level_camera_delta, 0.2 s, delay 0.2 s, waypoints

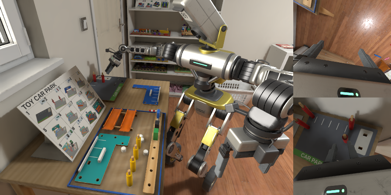R -288 508 1223, -58 78 -25, -41 0 91, 32. L 244 372 278, 0 100 0, 99 0 11, 110. Base. Camera 613, 1 51 86, 100 -2 0

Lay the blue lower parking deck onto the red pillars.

R542501503497447502500 L501500500500501500500 B500500500
